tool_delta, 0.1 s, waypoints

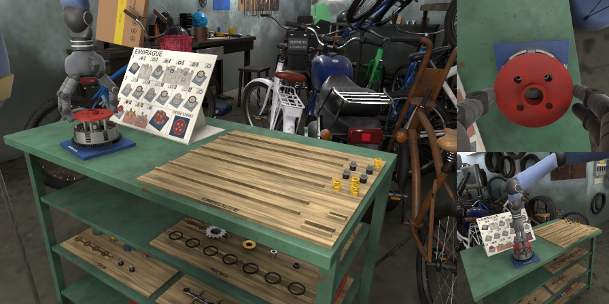R -415 286 1059, 0 100 0, -79 0 -62, 115, tips 0 -67 178, 15 68 179, -15 73 178. Base. Camera 403, 0 37 93, 100 0 0

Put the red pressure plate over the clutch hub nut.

R500498507500500500486t500508501i500489501m500500499 B500500500
